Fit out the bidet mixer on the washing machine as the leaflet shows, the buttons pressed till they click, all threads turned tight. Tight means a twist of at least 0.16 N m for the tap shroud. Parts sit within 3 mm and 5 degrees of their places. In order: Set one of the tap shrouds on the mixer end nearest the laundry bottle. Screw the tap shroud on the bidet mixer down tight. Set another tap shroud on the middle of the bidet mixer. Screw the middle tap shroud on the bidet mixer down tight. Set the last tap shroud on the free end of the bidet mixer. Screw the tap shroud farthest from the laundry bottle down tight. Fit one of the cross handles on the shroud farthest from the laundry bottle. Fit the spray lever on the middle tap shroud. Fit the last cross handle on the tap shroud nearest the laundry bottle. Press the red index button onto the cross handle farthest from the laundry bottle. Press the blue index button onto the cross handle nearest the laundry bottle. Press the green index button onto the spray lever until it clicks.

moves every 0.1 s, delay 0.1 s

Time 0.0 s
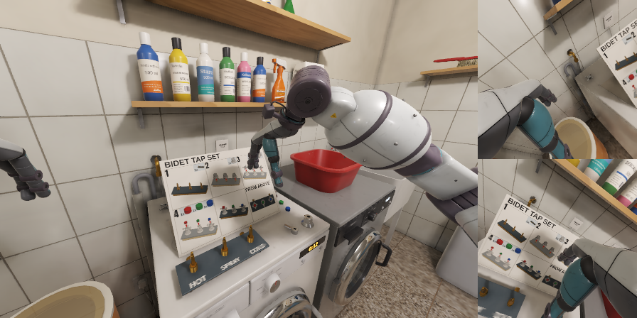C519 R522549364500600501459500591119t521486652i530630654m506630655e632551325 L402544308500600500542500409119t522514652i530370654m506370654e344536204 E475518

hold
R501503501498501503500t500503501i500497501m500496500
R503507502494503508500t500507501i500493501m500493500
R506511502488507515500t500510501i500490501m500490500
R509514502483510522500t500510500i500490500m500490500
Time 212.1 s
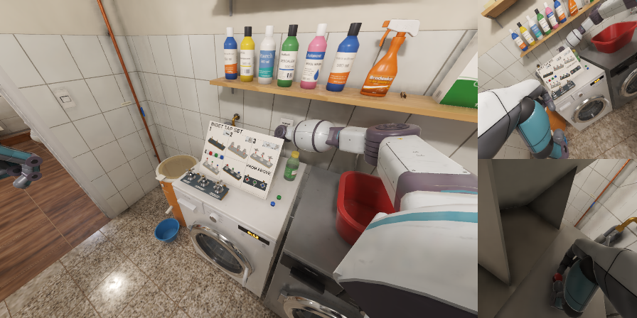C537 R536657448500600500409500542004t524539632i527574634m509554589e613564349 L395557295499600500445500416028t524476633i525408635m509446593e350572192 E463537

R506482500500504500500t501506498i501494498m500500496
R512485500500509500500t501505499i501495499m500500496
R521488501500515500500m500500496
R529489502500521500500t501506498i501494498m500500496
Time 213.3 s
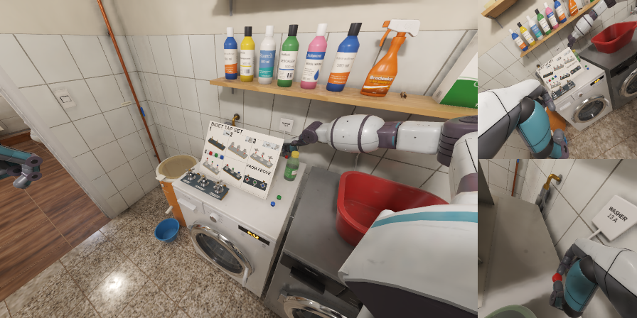C537 R580644442500600500468500595005t524539632i528573635m509556578e641549328 L395557295500600500445500416028t524476633i525408635m509446593e350572192 E463537

R546502458500497500500t501510497i500491496e531486459
R539500452500493500500t502511496i501489495e529487457
R532497448499489500500t502513495i502488494
R524496445499485500500i502487494
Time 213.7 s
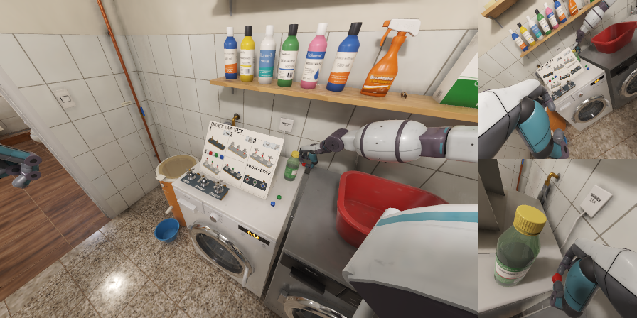C537 R598644424500600501463499593006t524539633i527574635m509556578e654543310 L395557295500600500445500416028t524476633i525408635m509446593e350572192 E463537

R514493447499481500500
R500487454499476500500e515498465
R488483458498472501500e512507471
R477480459498467501500e509511478
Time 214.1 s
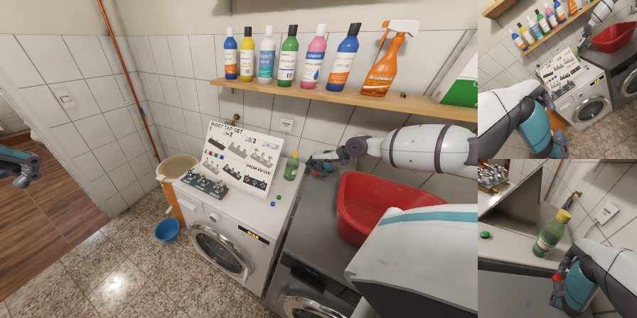C537 R602640402502600501437500578005t524539633i527573635m509556578e663537293 L395557295500600500445500416028t524476633i525408635m509446593e350572192 E463537

R467477459498464501500e505510487
R455481464498469501500e500508501
R446485473498476501500e496506513
R440488480498481501500
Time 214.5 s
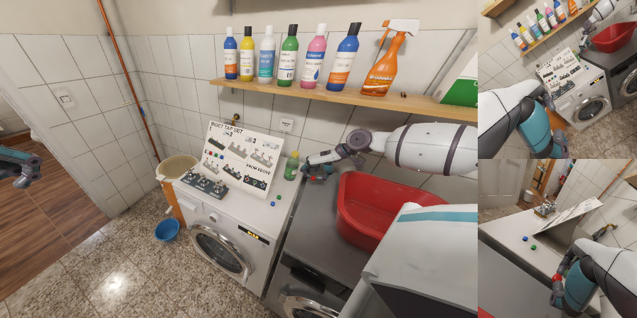C537 R587632386501600501409500542005t524539633i527573635m509556578e666541286 L395557295499600500445500416028t524476633i525408635m509446593e350572193 E463537

R438492483498484501500
R437492485499485501500
R438492485499486501500i502488494
R438493490499487500500t502508497i502492496
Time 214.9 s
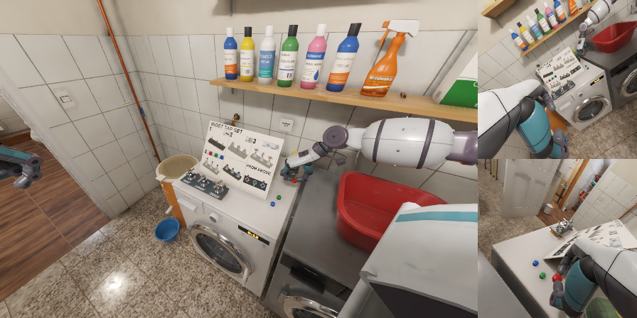C537 R561629379501600500402501520005t524539633i527573635m509556578e661542297 L395557295499600500445500416028t524476633i525408635m509446593e350572192 E463537

R437494496499488500500t501507498i501493497
R438497505500489501500t501506498i501494497
R438500512500491501500
R439501516500492501500
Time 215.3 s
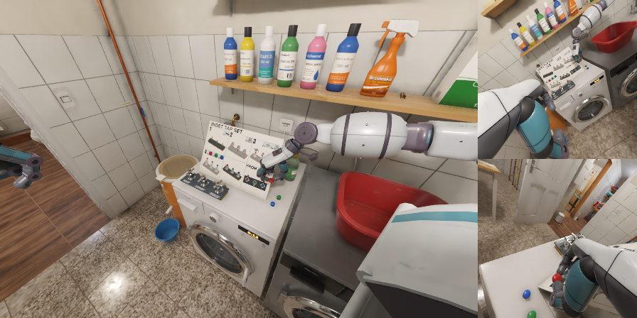C537 R534627379501600500400501503006t524539633i527574635m509556578e651545316 L395557295499600500445500416028t524476633i525408635m509446593e350572192 E463537

R439501517500492500500
R439501517500492500500t501508497i501492496
R439501517501492501500t502510496i502491495e451507543
R439501517501492501500t502511496i502489495e449504540
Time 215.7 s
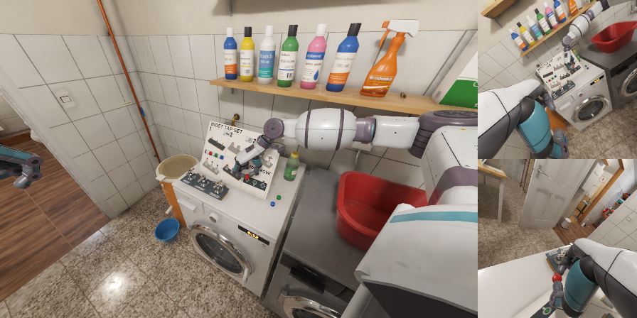C537 R508627386501600499400501490006t524539633i527574635m509556578e632550338 L395557295499600500445499416028t524476633i525408635m509446593e350572192 E463537

R440500517501493500500t502512495i502488494e446505537
R440501517501493500500t502514494i502487493e444506533
R439501518501493501500e442506530
R440503519500495501500e441507526
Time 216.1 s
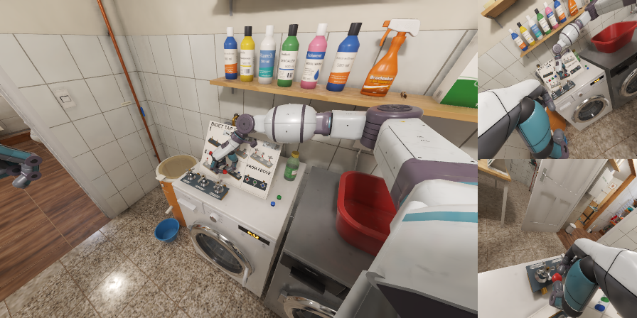C537 R482627394501600500402500479005t525539633i527573635m509556578e609552354 L395557295499600500445500416028t524476633i525408635m509446593e350572192 E463537

R441505520500497500500e440508522
R441504522e440507518
R442507522e439508515
R447506522e445507510
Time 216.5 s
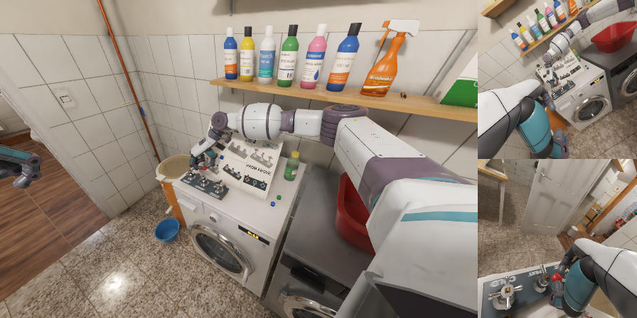C537 R456629402501600498403500475005t525539633i527573635m509556578e582555364 L395557295499600500445499416028t524476633i525408635m509446593e350572192 E463537

R454504520502500501500e450506507
R467505514
R480506508
R492504505
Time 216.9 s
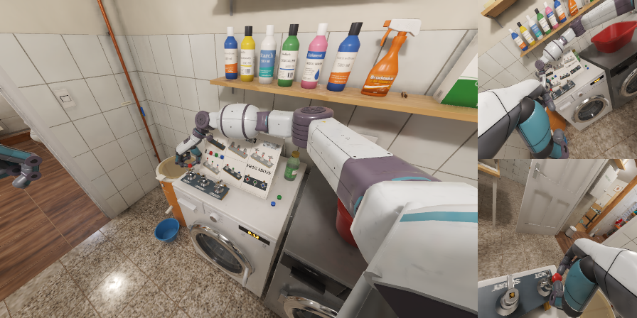C537 R439631409501600499403500475005t525539633i527573635m509556578e560558367 L395557295499600500445500416028t524476633i525408635m509446593e351572192 E463537

Rt502512495i502488494
Rt501508497i501492496
Rt501505499i501494498
hold
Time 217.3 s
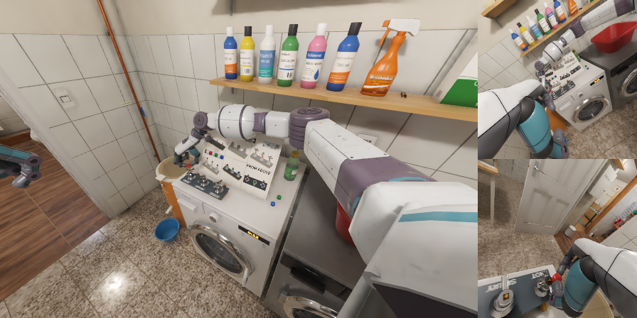C537 R437632410500600500403500475006t525539633i527573635m509556578e557559367 L395557295499600500445500416028t524476633i525408635m509446593e350572192 E463537

R501501497t501506498
R503502493i501494497
R504505494
R503508497
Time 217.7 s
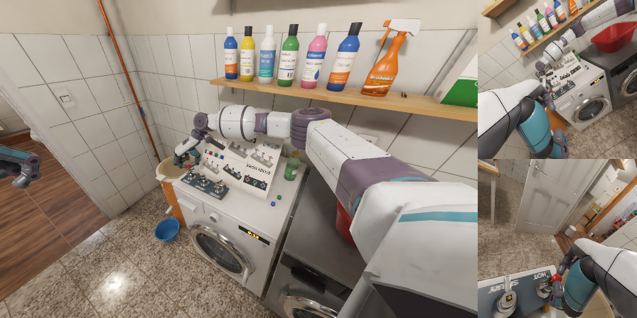C537 R438633408500600500403500475006t525538633i527574635m509556578e559559367 L395557295500600500445500416028t524476633i525408635m509446593e350572192 E463537

R501509499
R500509500
R500506500t501507498
R500505500t501508497i501492497
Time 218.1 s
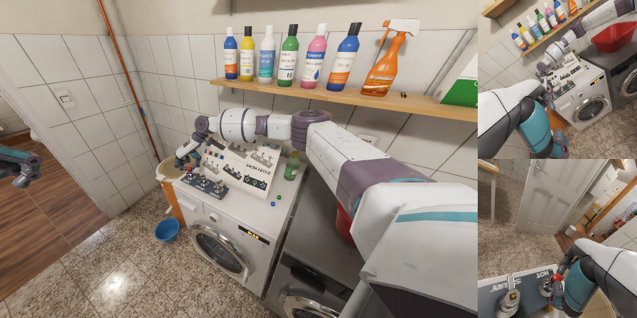C537 R438636408500600500403500475006t525538633i527574635m509556578e560560367 L395557295499600500445500416028t524476633i525408635m509446593e350572192 E463537

R500501500t502510496i502491495
Rt502511496i502490495
Rt502513495i502488494
R501503500t502514495i502487494
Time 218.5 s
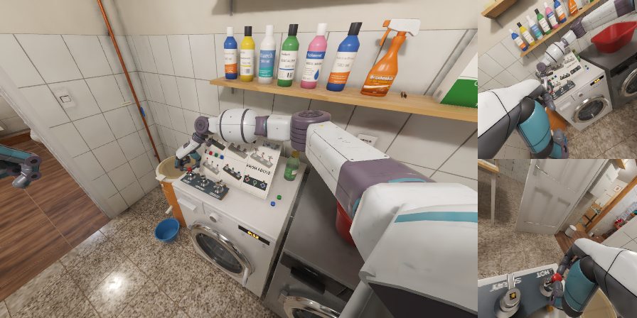C537 R438636408500600500403500475006t524539633i527573635m509556578e559561367 L395557295499600500445500416028t524476633i525408635m509446593e350572192 E463537

R501506500
R501509500
R501511499e499501500
R501511499
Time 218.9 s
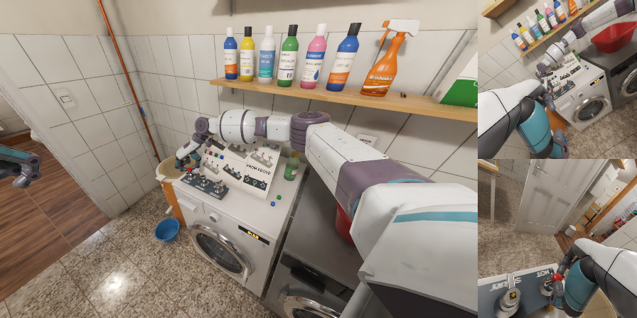C537 R438637409500600500403500475005t524539633i527573634m509556578e559562367 L395557295499600500445500416028t524476633i525408635m509446593e350572193 E463537

R501510499
R501506499
R501501499
R501498499
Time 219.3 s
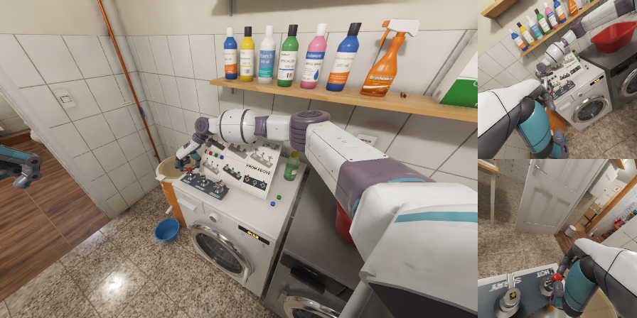C537 R438637408500600500403500475005t524539633i527573634m509556578e559561367 L395557295500600500445500416028t524476633i525408635m509446593e350572192 E463537

R501496499
R501496499
hold
R500497499
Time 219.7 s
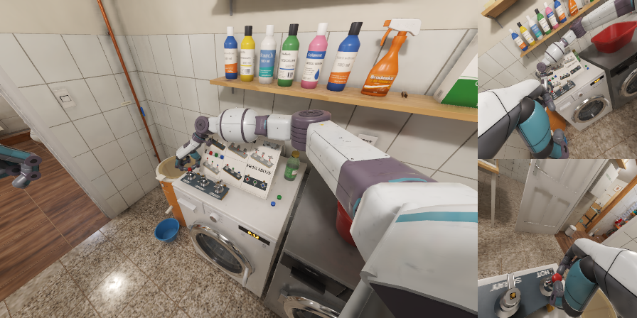C537 R438636408500600500403500475005t524540634i527574635m509556578e559560367 L395557295499600500445500416028t524476633i525408635m509446593e350572192 E463537

hold
Rt501511494i502488494
Rt501505498i501495498
Rt500499500i500499500
Ri500501500
hold
Rt500500499i500501499
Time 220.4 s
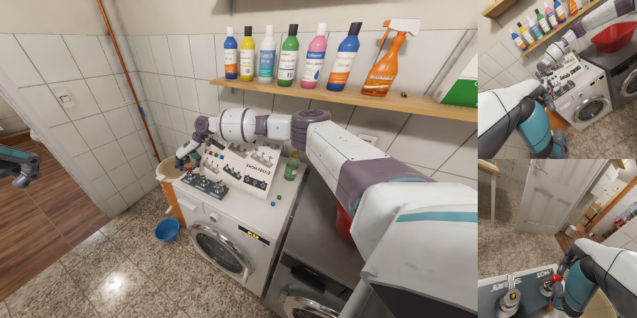C537 R438636408500600500403500475008t523538634i526576636m509556578e559560367 L395557295499600500445500416028t524476633i525408635m509446593e350572192 E463537

Rt501498499i500502499
Rt501493501i499507499m500499503
Rt501491502i499510500m500498508
Rt500495500i499507500m500498509
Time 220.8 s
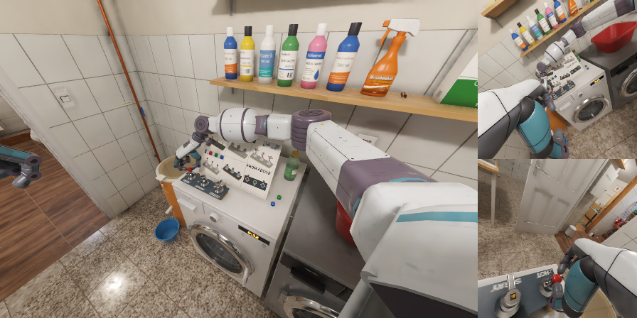C537 R438636408500600500403500475014t524533634i526581635m509555580e559560367 L395557295499600500445500416028t524476633i525408635m509446593e350572192 E463537

Rm500499509
Rm500500506
Rm500501504
Rm500501502
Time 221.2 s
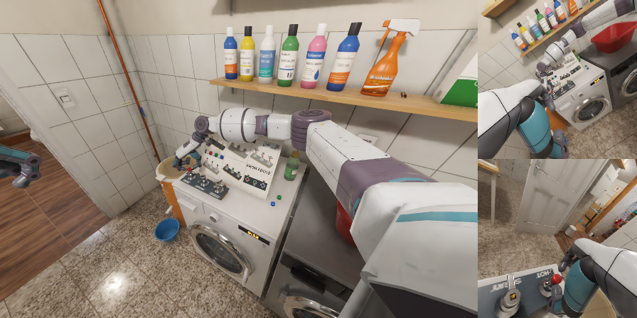C537 R438636408500600500403500475019t524530634i525586635m509554591e559560367 L395557295499600500445500416028t524476633i525408635m509446593e350572192 E463537

R500499500
R500493500m500500501
R500486500
R504484499
R508487497
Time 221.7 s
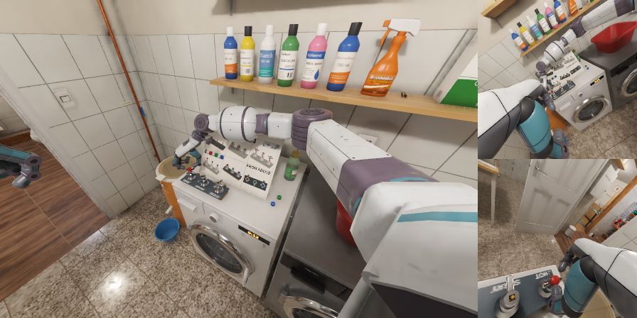C537 R438632408500600500403500475020t524530634i525586635m509554593e560559367 L395557295499600500445500416028t524476633i525408635m509446593e350572192 E463537

R514491495e517491499
R521495492500501500500
R532497488
R542500484501501500500
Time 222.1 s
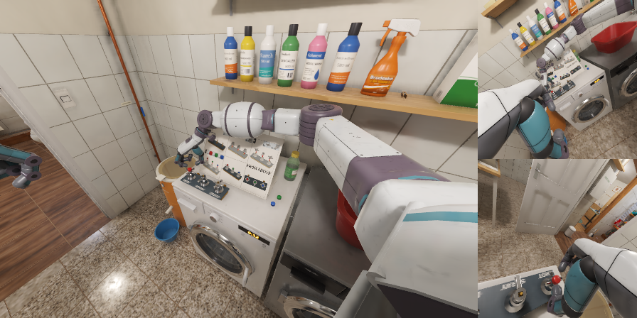C537 R444628406500600500403500476020t524530634i525586635m509554593e567555367 L395557295500600500445500416028t524476633i525408635m509446593e350572192 E463537

R551500481502502501500e556494488
R556500479503502501500e561492483
R557499477504501501500e562492479
R557500477505501501500e562494475
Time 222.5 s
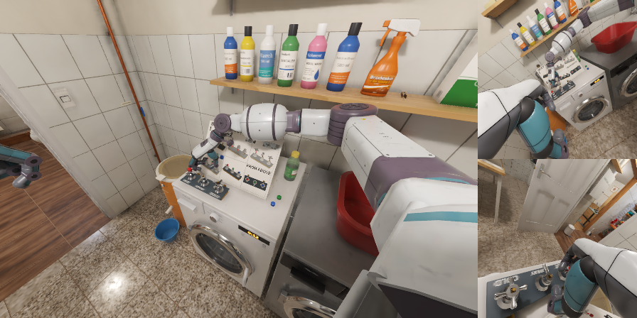C537 R464628398499600504402500478020t524530634i525586635m509554593e590553362 L395557295500600500445500416028t524476633i525408635m509446593e350572192 E463537

R557501477506502501500e562496470
R557500478506502501500e560494466
R557500478506501501500e557493463
R558503478506501501500e554494460
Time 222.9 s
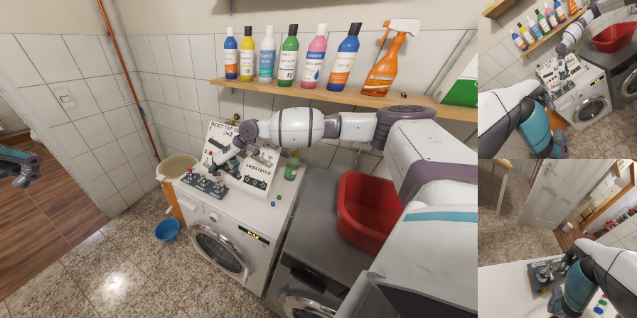C537 R489628389497599514402500481020t524530634i525586635m509554593e617551349 L395557295500600500445500416028t524476633i525408635m509446593e350572192 E463537

R557506478505502501500
R555510479504502501500
R553518479503501500500
R552524481501501500500
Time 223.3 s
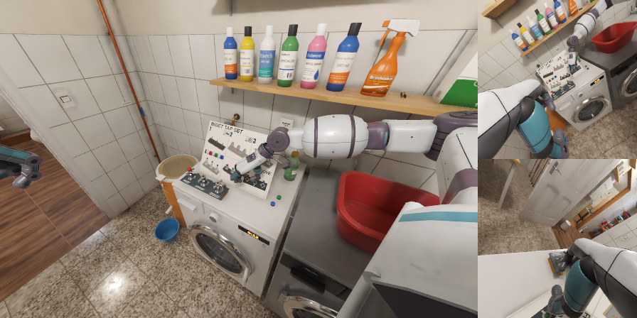C537 R513630380496597523401500483020t524530634i525586635m509554593e639548330 L395557295500600500445500416028t524476633i525408635m509446593e350572192 E463537

R549526482500502500500
R546524483
R537520486e519495473
R527517490499501500500e512499481
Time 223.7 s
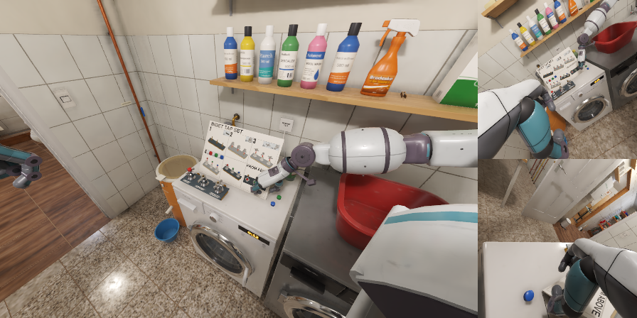C537 R534641371496597525401500485020t524530634i525586635m509554593e652545314 L395557295500600500445500416028t524476633i525408635m509446593e350572192 E463537

R515515495
R507516497
R501510500
hold
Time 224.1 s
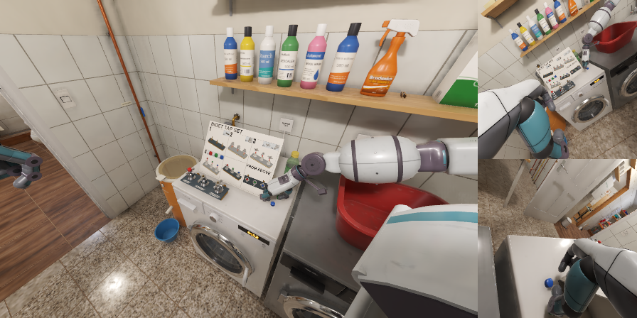C537 R542648368496597524401499486020t524530634i525586635m509554593e655544310 L395557295499600500445500416028t524476633i525408635m509446593e350572192 E463537

hold
hold
R499506502
R497513504501500499500
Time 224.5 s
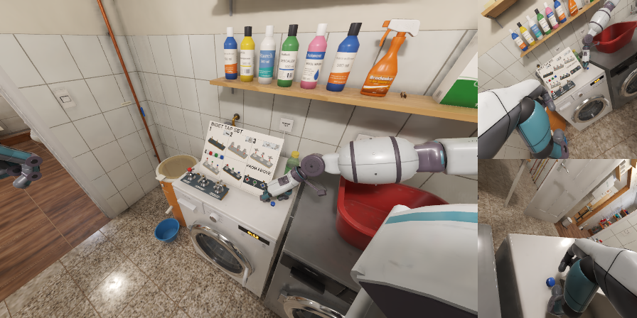C537 R542649368496597524401500486020t524530634i525586635m509554593e655544310 L395557295499600500445500416028t524476633i525408635m509446593e350572192 E463537

R497516503
R499515501500500500500
R500512501
R500509500
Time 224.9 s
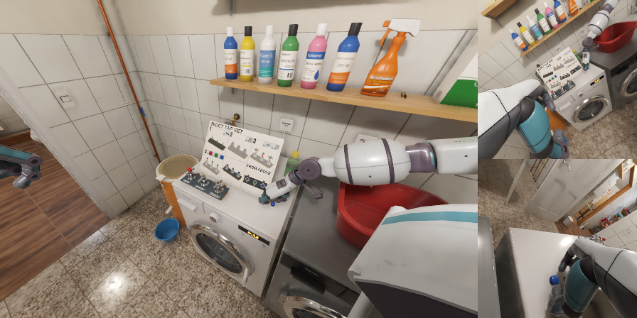C537 R541655369497597524401500486020t524530634i525586635m509554593e653545313 L395557295499600500445500416028t524476633i525408635m509446593e350572192 E463537

hold
hold
hold
Rt500504500i500497501
R501502500t500505500i500496501
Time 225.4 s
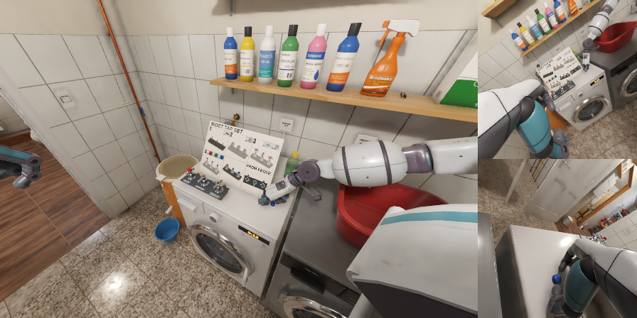C537 R541657370497597524401500486019t524530634i525585634m509554593e652546315 L395557295499600500445500416028t524476633i525408635m509446593e350572192 E463537

hold
Rt500503500i501495501
hold
Rt500502500i501495501
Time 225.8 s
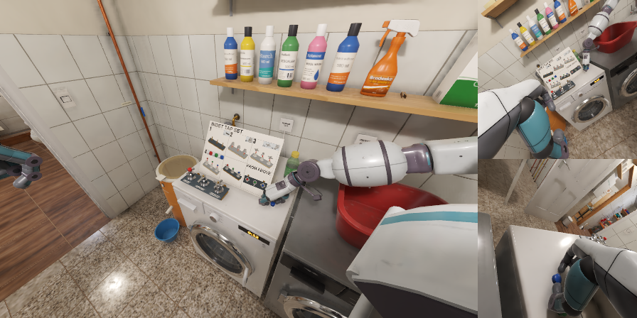C537 R541656370496597524401500486013t524535634i526581635m509554593e652546315 L395557295500600500445500416028t524476633i525408635m509446593e350572192 E463537

Ri500495500
Rt500502499i500495500
Rt500503500i500496501
R501502500t500503498i500497499m500500499
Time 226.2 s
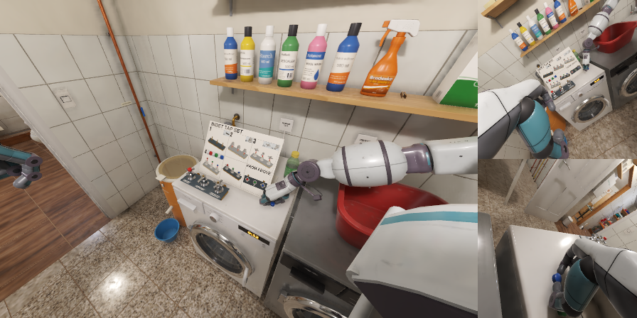C537 R541656370496597524401500486008t524537634i527576635m509554593e652546315 L395557295500600500445500416028t524476633i525408635m509446593e350572192 E463537

Rt501508496i501493496m500499496
Rt501512494i502489494
R501497500m500500496
R500489500t502512496i502488496m500500496
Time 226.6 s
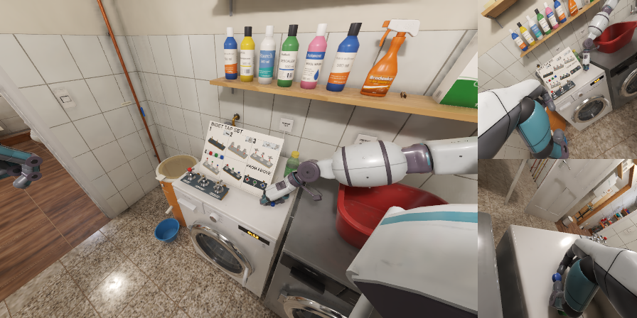C537 R541657370497597524401500486005t524539632i527574634m509554589e652546315 L395557295499600500445500416028t524476633i525408635m509446593e350572192 E463537

R498482501m500500496
R494480501t502513495i502488495m500500496
R488479503500499500500m500500496
R481479505
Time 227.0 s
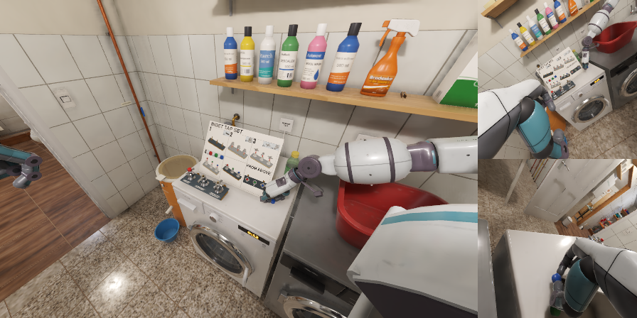C537 R540650370497597525401500486004t524539633i527573635m509554584e653545313 L395557295499600500445500416028t524476633i525408635m509446593e350572192 E463537

R472477508499499500500m500500497
R462473509499498500500
R454473512500497500500m500501498
R448479513500497500500
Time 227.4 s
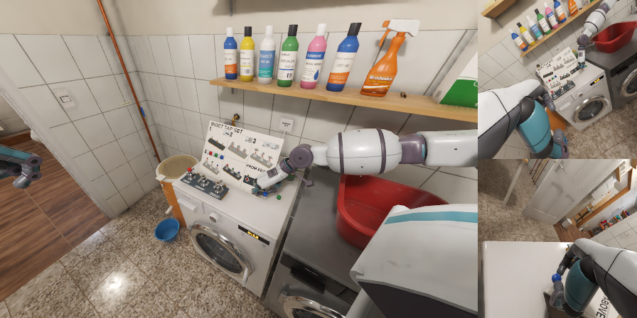C537 R529640373496597524401500484004t523539633i527573635m509554581e649546319 L395557295499600500445500416028t524476633i525408635m509446593e350572192 E463537

R445486514500497500500m500502498
R443493514500497500500
R443496515501497500500e455504541
R443497514501497500500e454503538
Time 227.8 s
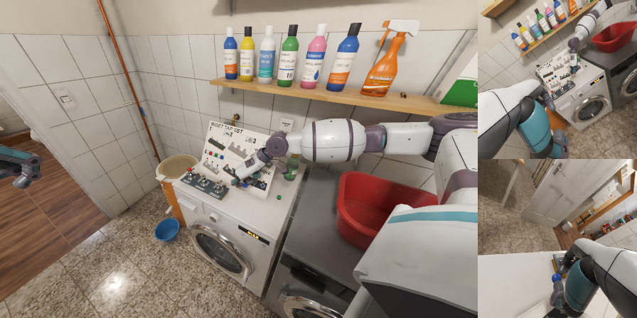C537 R506633379495597523402500479005t523539633i527573635m509556578e634550336 L395557295499600500445500416028t524476633i525408635m509446593e350572192 E463537

R447495513501497500500e457504532
R454497510e461504526
R466497508500499501500
R479499505501499501500
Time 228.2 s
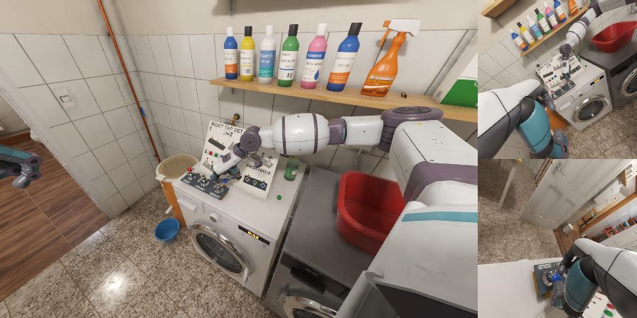C537 R483632385495597523403501476005t523539633i527573635m509556578e615551350 L395557295499600500445499416028t524476633i525408635m509446593e350572192 E463537

R490501503501499501500
hold
R500500500
hold
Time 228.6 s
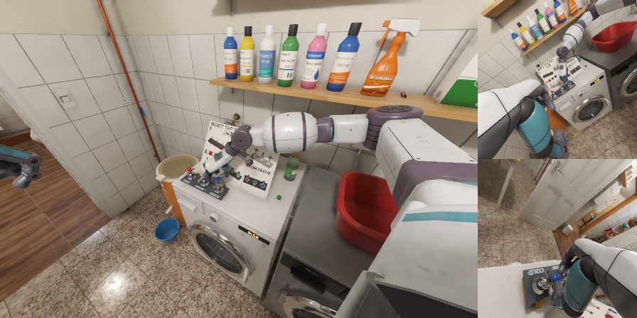C537 R477632386494597524403500474005t523539633i527573635m509556578e610552353 L395557295499600500445500416028t524476633i525408635m509446593e350572192 E463537

hold
R499503501
R499506501
R499508500
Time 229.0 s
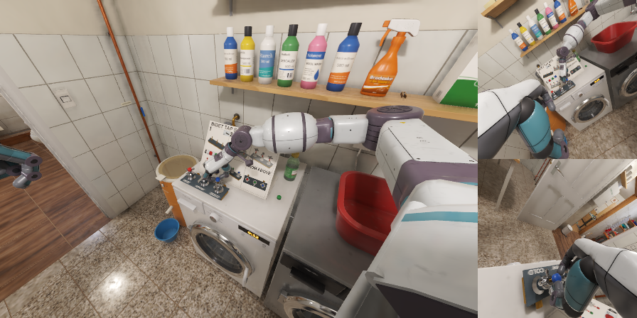C537 R476632386494597524403500474005t523539633i527573635m509556578e610552353 L395557295499600500445500416028t524476633i525408635m509446593e350572192 E463537

R500508500
R500508500
R500507500
R500505500t503513495
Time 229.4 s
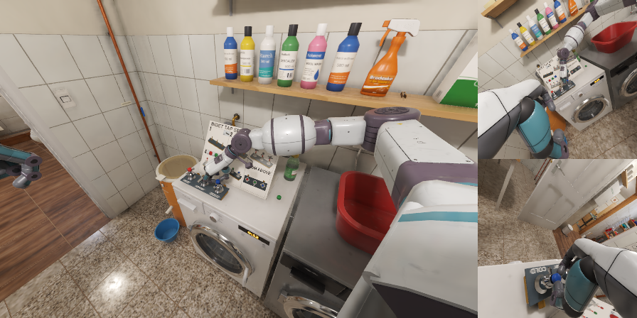C537 R476636386494597524403500474005t523539633i527573635m509556578e609553354 L395557295499600500445500416028t524476633i525408635m509446593e350572192 E463537

hold
hold
R500504500
R500506500
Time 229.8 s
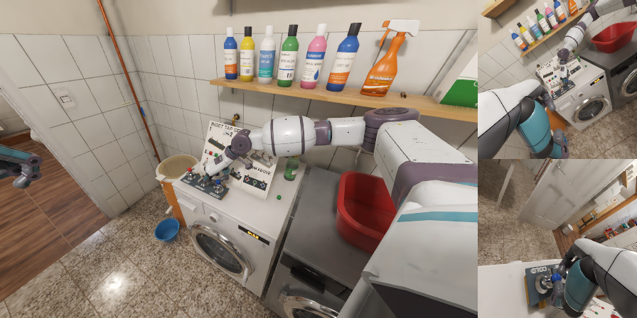C537 R476636386494597524403500474005t524539633i527573634m509556578e609554354 L395557295499600500445500416028t524476633i525408635m509446593e350572192 E463537

R500508500
R500509500
R500509500
R500508500
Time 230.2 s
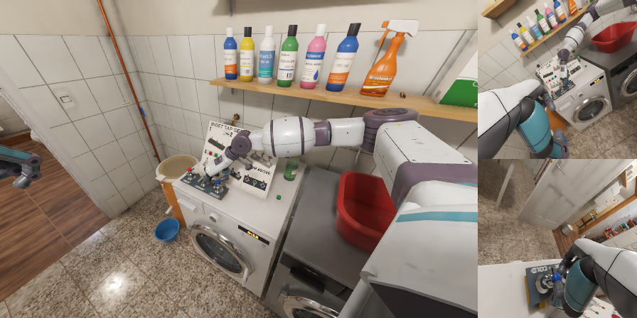C537 R476637387493597524403499475006t524539632i527573633m509556578e608554354 L395557295499600500445500416028t524476633i525408635m509446593e350572193 E463537

R500503500
R500499500
R500496500
R500494500
R499495501
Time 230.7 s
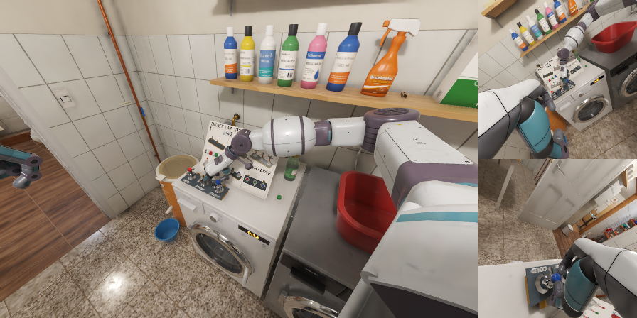C537 R477636386494597524403500474005t524539633i527573634m509556578e609554353 L395557295499600500445500416028t524476633i525408635m509446593e350572192 E463537

Rt503514495i502487494
hold
hold
Rt502511495i502490495
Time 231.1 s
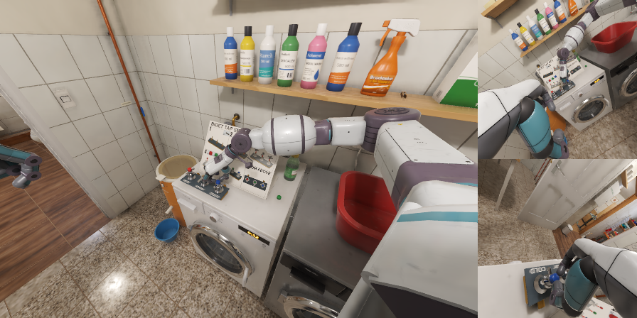C537 R476635386494597524403500474004t525540634i527572635m509556578e609554353 L395557295499600500445500416028t524476633i525408635m509446593e350572192 E463537

Rt501504498i501497498
Rt500499500i500501500
R500500499
Rt500499500i500502500
Rt500498500
Rt500496500i499503500
Rt500493500i499507500m500499504
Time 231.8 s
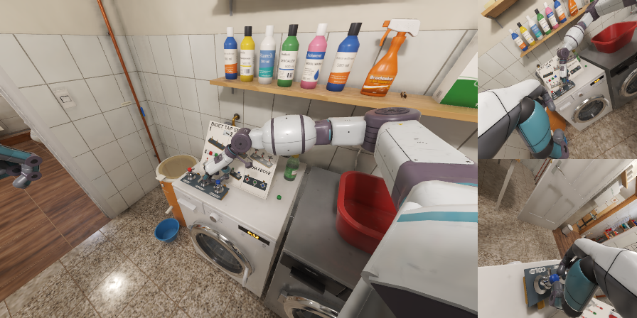C537 R476634386494597524403500474008t525538634i527574635m509556578e609554353 L395557295499600500445500416028t524476633i525408635m509446593e350572192 E463537

Rt500492500i499510500m500498509
Rt499495499i499508500m500498509
Rt499499499i499505500m500500509
Rm500500506
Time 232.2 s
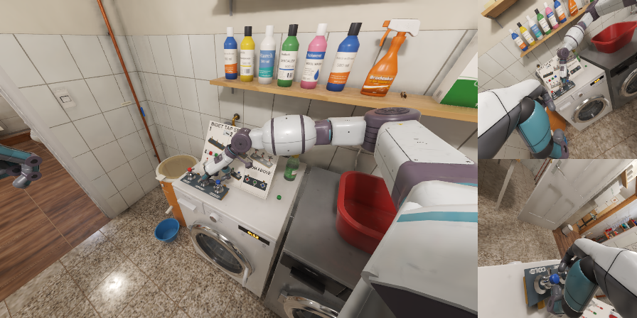C537 R476635386494597524403500474019t525530633i526584635m509554587e609554353 L395557295499600500445500416028t524476633i525408635m509446593e350572192 E463537

hold
hold
R500498500m500500501
R500491500
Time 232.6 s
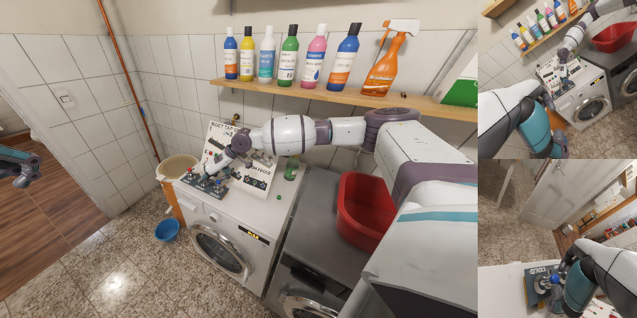C537 R476635386494597524403500474019t524531633i525586635m509554592e609554353 L395557295499600500445500416028t524476633i525408635m509446593e350572192 E463537

R501484500e503492499
R505485497500499500500
R509490492
R516497486499497499500
